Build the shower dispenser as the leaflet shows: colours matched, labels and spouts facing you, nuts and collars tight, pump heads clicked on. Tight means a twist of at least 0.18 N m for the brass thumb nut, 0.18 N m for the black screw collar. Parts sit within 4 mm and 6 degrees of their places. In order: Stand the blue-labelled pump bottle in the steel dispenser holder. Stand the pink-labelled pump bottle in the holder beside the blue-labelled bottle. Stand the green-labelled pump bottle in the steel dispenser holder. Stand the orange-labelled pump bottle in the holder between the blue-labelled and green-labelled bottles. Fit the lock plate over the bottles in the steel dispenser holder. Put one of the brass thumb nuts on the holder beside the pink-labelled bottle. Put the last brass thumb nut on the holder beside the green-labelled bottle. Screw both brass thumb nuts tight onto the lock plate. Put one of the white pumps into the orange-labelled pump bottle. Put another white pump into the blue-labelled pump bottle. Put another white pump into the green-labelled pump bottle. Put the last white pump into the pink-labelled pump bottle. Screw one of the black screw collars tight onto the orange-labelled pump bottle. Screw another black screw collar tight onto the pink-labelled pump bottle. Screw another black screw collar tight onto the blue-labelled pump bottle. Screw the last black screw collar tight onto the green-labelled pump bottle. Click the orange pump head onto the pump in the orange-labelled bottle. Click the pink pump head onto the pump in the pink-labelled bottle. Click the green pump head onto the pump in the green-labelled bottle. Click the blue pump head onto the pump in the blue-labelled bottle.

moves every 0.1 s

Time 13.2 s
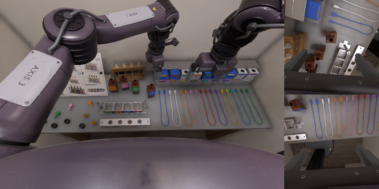C561 R561605318500600500600500502110e610511268 L515630353500600500524500403110e462545303

hold
hold
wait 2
L498499497
L497498496
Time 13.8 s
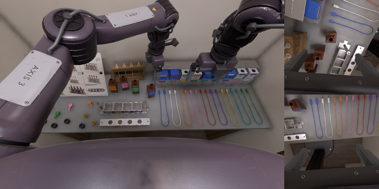C561 R561605318500600500600500502110e610511267 L515630352500600500524500403110e461545303

L497498496
hold
hold
L498500498
R499503499e498504502 L498504498e505506499
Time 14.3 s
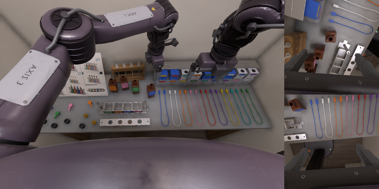C561 R561605318500600500600500502110e610511268 L514630352500600500524500403110e460545304

R499510499e498511502 L498510498e505513499
R499517499e499518502 L499516498e505519499
R499522499e499521503 L499522498e505523499
R499526499e499523505 L499527498e505526499
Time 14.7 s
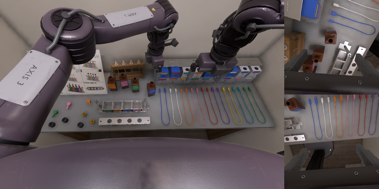C561 R561606318500600500600500502110e610511268 L514630352500600500524500403110e461545304

R499523498e499521504 L498523498e504524499
R499517498e498518502 L498517498e504520499
R498516498e498518501 L498516498e504519499
R498520498e498521503 L498519498e505522499
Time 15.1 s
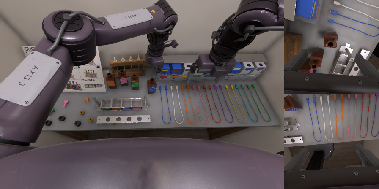C561 R561607318500600500600500502110e610511268 L514631352500600500524500403110e461546304

R499520499e499521503 L498520498e505522499
R499518499e499520502 L499518498e505521499
R499518499e499519502 L499518498e504521499
R499515499e498518501 L499516498e504519499
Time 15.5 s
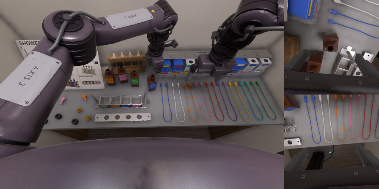C561 R561607318500600500600500502110e610511268 L514631352500600500524500403110e461546304

R499509498e498515500 L498510498e504515499
R499503498
hold
hold
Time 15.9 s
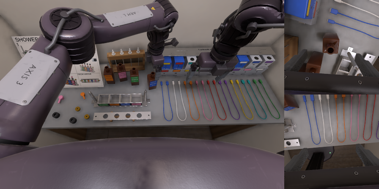C561 R561605318500600500600500502110e610511267 L514629352500600500524500403110e460545304

hold
hold
L499505499500499500462
L499510499
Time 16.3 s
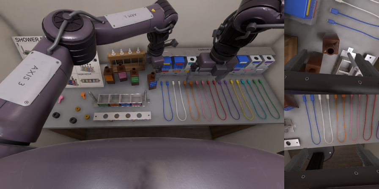C561 R561605318500600500600500502110e610511268 L514631352500600500525500403110e461545304

L499507498501499500500
hold
hold
hold
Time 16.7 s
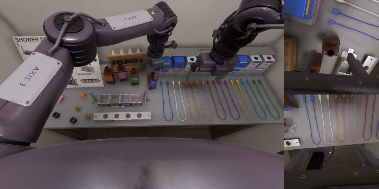C561 R561605318500600500600500502110e610511268 L514632352500600501526501403072e461546304

hold
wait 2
L499511500e509503497
L498522501e512506498
L498528500e511512497
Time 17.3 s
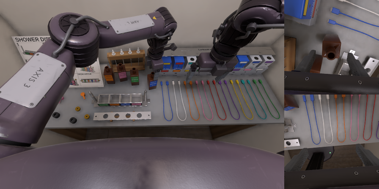C561 R561605318500600500600500502110e610511268 L514638353500600500526500403072e463547303

L499530499e511520496
L499525498e511519497
L498516498
L498507498500500500500
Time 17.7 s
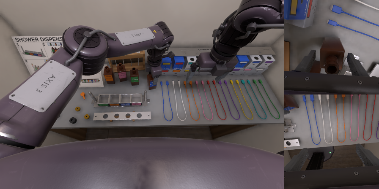C561 R561605318500600500600500502110e610511267 L514648353500600500526500403072e465554302

hold
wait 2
L498499498500500500494
hold
hold
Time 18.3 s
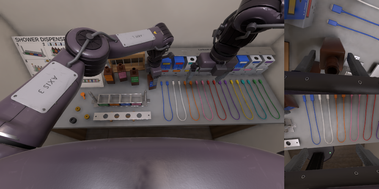C561 R561605318500600500600500502110e610511268 L514649353500600500526500403072e466554302

hold
hold
L498499498500500500494
hold
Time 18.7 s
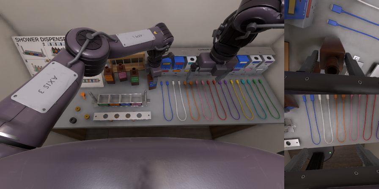C561 R561605318500600500600500502110e610511268 L514649353500600500526500403060e466554302

L499499498500500500494
hold
L498499498500500500494
hold
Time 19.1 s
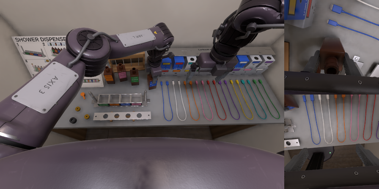C561 R561605318500600500600500502110e610511268 L514649353499600500526500403050e466554302

L498499498501500499494
hold
L498499498500500500500
L498494497
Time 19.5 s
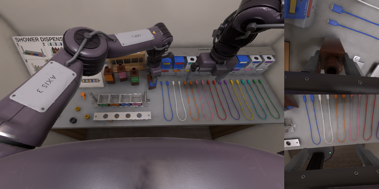C561 R561605318500600500600500502110e610511268 L514649353500600500526500403049e465554302

L497484496500501500500
L487478490500502500500
L473477481500505500500
L463479475500507500500e448479507
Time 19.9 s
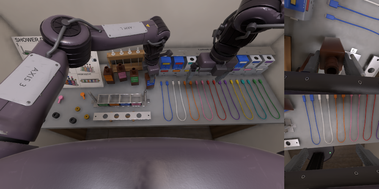C561 R561606318500600500600500502110e610511268 L508641349500600501522501402049e452548305

L459483472499507500500e450476502
L459489470499506500500e454478497
L460494470499507500500
L460498471499507500500
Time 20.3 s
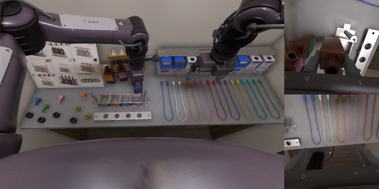C561 R562605318500600500600500502110e611511268 L491636337500600500511500401049e431538304

L461499473500506500500
L466501475500505500500
L475501482500504500500
L485501489
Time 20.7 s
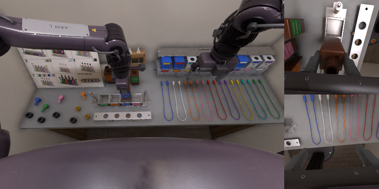C561 R562605319500600500600500502110e611511268 L477636327501600501503501400049e415537300

L494500495499501501500
hold
L500499500
hold
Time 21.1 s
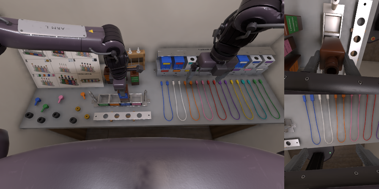C561 R562605319500600500600500502110e611511268 L476636326500600500502500400049e414537299

hold
hold
hold
L500499500
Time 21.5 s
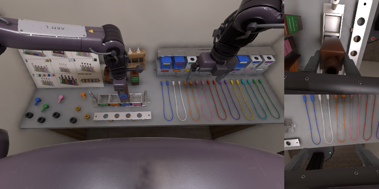C561 R562605318500600500600500502110e611511268 L476636326500600500502500400049e414537299

hold
hold
hold
L499506498
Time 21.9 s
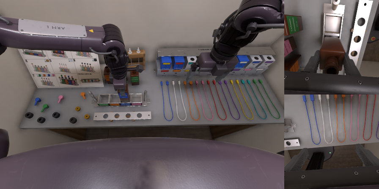C561 R562605318500600500600500502110e611511268 L476636326500600500502500400049e414537299

L500513498501500499500
L500519499
L499522499e505510503
L499519498
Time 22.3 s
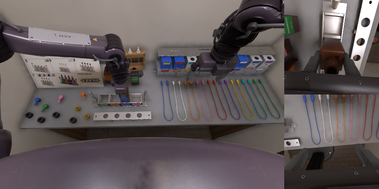C561 R562605318500600500600500502110e611511268 L476645326500600501502501400049e415541300

L500512498
L499505498
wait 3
L499500499500500500523
hold
hold
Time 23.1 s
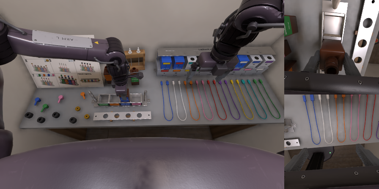C561 R562605318500600500600500502110e611511268 L476647326500600501503501400049e415543300

hold
L499500499
hold
L500494499
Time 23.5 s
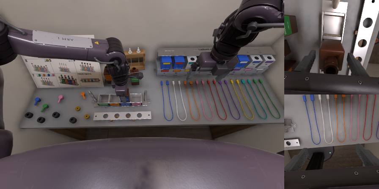C561 R562605318500600500600500502110e611511268 L476647326500600501502501400072e415543300

L500484499
L499473500
L498463501
L497462511500499500500
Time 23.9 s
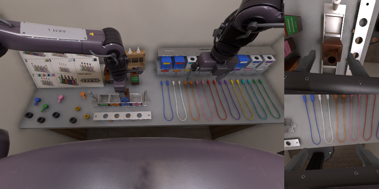C561 R562605318500600500600500502110e611511267 L476636326500600501503501400072e413537299

L495470525499497500500e506484500
L493482536499494500500e513491504
L492493543500492500500e518499507
L492500544500491500500e520504508
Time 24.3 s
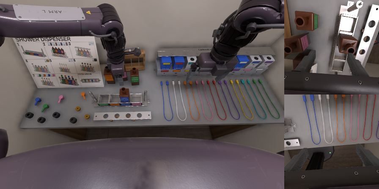C561 R562605319500600500600500502110e611511268 L473628342500600500511500401072e417533300

L491502544500490500500e525508510
L491503543500492500500e528509510
L492504541501495500500
L494506533
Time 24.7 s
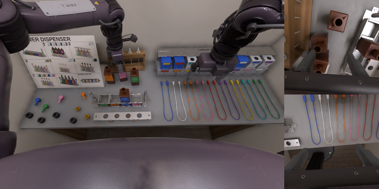C561 R562605318500600500600500502110e611511267 L470630361500600500523499403072e428537303

L495508522
L497506511
L498503503
L498500499
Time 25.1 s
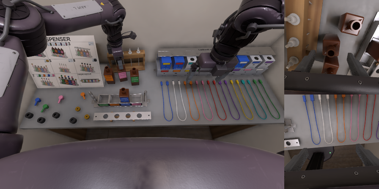C561 R562606318500600500600500502110e611511267 L468632368500600500523500403072e434540305

hold
hold
L498510499
L497522499
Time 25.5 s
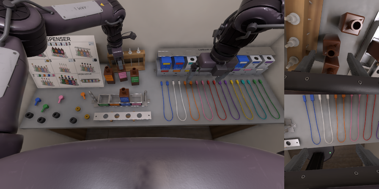C561 R562605318500600500600500502110e611511268 L468634368500600500523500403072e434541305

L498530498
L499530498
L499524498
L498515498
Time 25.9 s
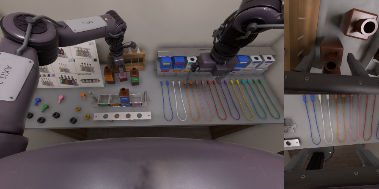C561 R562605318500600500600500502110e611511267 L468647368500600500523500403072e436549305

L499507498
hold
hold
L499499498500500500494
hold
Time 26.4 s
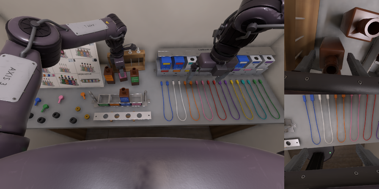C561 R562605318500600500600500502110e611511267 L468649368500600500523500403072e437550305

hold
L499499498500500500494
hold
L499499498500500500494
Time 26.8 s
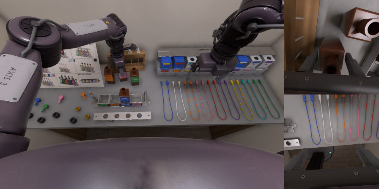C561 R562605318500600500600500502110e611511267 L468649368500600500523500403062e437550305

hold
L498500498500500500494
hold
L499499498500500500494
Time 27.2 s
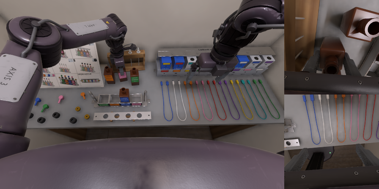C561 R562605318500600500600500502110e611511267 L468649368500600500523500403050e437550306

hold
hold
L499497498500500500504
L499487497
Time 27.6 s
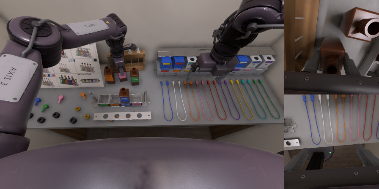C561 R562605318500600500600500502110e611511267 L468648368500600500523500403049e437550305

L500474495500501500500
L504461489500503500500e490473498
L507453483500504500500
L509451478500504500500
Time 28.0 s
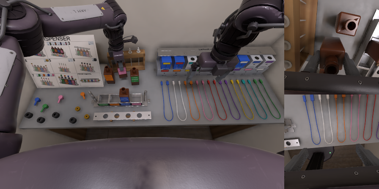C561 R562605318500600500600500502110e611511267 L470632364500600501519501402049e432538304

L512455474500504500500e490469493
L517470465499505500500e493473493
L522485457499505500500e493484494
L525494452500504500500e493493496
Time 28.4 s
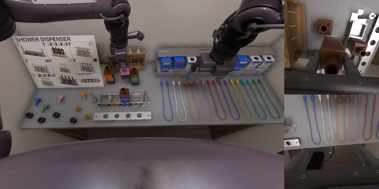C561 R562605318500600500600500502110e611511268 L478619349500600500512500401049e426527301

L525496452500504500500e499491497
L525500453499505500500e505490498
L523506456499505499500e507498501
L514524471500504499500e507511505
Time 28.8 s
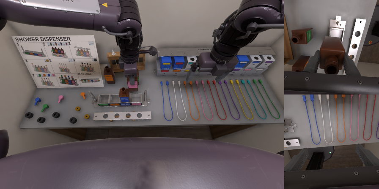C561 R562605318500600500600500502110e611511268 L489620329500600500505500400049e426524300

L505540488500503500500e507525509
L500538497
L499527499
L499513499
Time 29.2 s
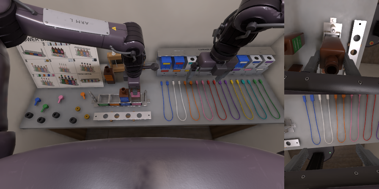C561 R561605319500600500600500502110e611511267 L491635326500600500502500400049e429533303

hold
hold
hold
hold
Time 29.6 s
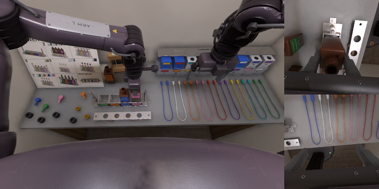C561 R562605318500600500600500502110e611511268 L491636326500600500502500400049e429533303

hold
L499500500
hold
L499499499
hold
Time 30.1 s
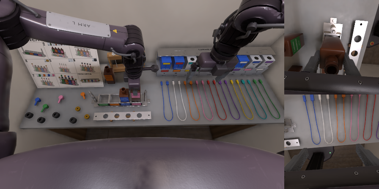C561 R562605318500600500600500502110e611511268 L491636327500600500502500400049e429533303

hold
L499505498500500499500
L499512498
L499519498
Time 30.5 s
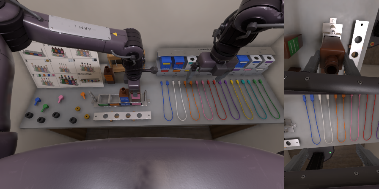C561 R562605318500600500600500502110e611511268 L491640326500600500502500400049e429535303

L499523498
L499519498
L500512499
L499505499
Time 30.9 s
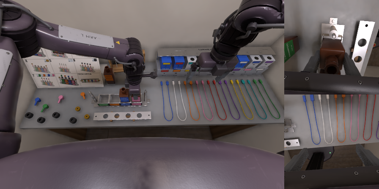C561 R562605318500600500600500502110e611511268 L491647326500600500502500400049e430540304

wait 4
L499500498
hold
hold
L499500498500500500523
hold
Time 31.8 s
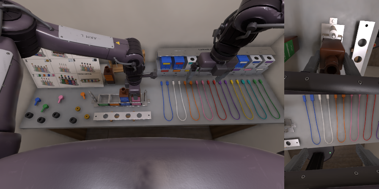C561 R562605318500600500600500502110e611511268 L491647326500600501502501400049e430540304

hold
hold
hold
hold
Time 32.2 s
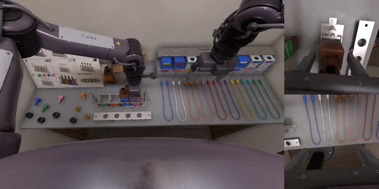C561 R562605318500600500600500502110e611511268 L491647326500600500502500400072e430541304

hold
hold
L499494499
L499484499
L499472501
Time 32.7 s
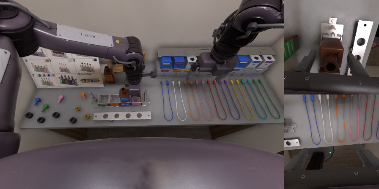C561 R562605318500600500600500502110e611511268 L491644326500600500502500400072e429539304

L499461504e497478496
L498462513e500478496
L497472529500498500500e506485498
L496485540500497500500
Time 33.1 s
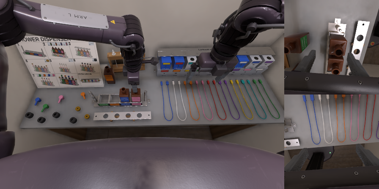C561 R562605319500600500600500502110e611511268 L490630334500600501504501400072e429530303

L496495546500497500500
L496501546500497500500
L495503543
L496505534500499500500
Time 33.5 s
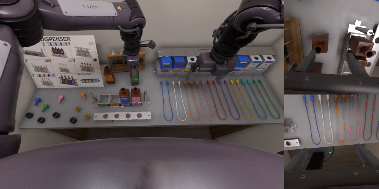C561 R562605318500600500600500502110e611511267 L489629354500600500508500400072e438533304

L497509521
L498509509
L498504502
hold
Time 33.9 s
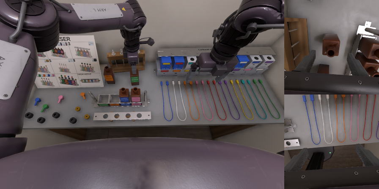C561 R561605318500600500600500502110e611511267 L488632360500600500508500400072e443537305

hold
hold
hold
L499511499
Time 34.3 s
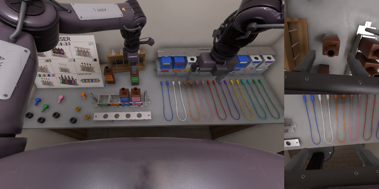C561 R561605318500600500600500502110e611511268 L488633360500600500508500400072e443537305

L498522500501499500500
L498529499
L499530499
L499525498500500500500e511515500
